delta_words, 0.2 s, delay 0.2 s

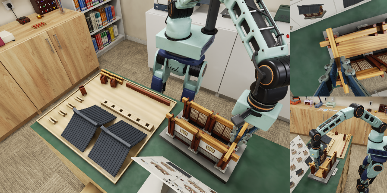R 277 538 304, 0 100 0, -74 0 67, 11. Base. Camera 691, -4 72 69, 100 6 0

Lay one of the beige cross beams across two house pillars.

R down 8 close 11 B500500500
